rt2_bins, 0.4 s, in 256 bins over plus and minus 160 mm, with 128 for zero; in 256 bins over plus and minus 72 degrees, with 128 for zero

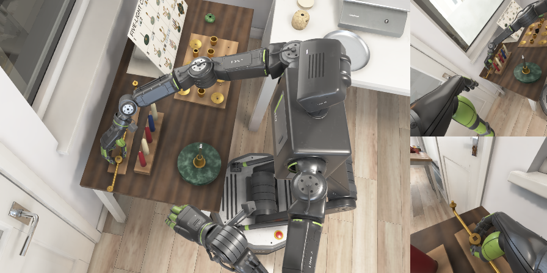R 652 0 33, -20 42 -89, 90 44 0, 25, tips 15 27 125, 24 68 126, 6 65 126, -10 40 66, -22 39 60. L 361 324 399, 0 0 -100, -77 64 0, 96, tips 15 12 123, 21 -106 124, 4 -106 125, -13 -107 122, -28 -104 102. Base. Camera 382 533 1448, -4 -41 -91, -100 -1 5

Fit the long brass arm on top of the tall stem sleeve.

0 128 128 133 128 128 128 234 130 139 123 127 120 126 128 123 125 128 128 125 129 129 125 128 128 128 128 128 128 0 128 128 128 128 128 128 128 128 128 128 128 128 128 128 128 128 128 128
